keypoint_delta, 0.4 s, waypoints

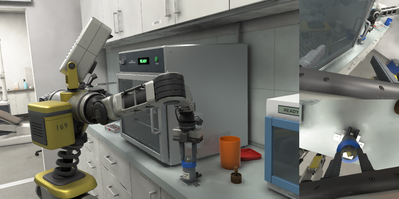R 134 398 1025, 0 100 0, 86 0 -50, 38. L -233 189 1403, 84 33 -44, -45 -5 -89, 110. Base. Camera 499, -1 15 99, 100 6 0

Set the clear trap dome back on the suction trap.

R501501500471499516524500484 L500500500
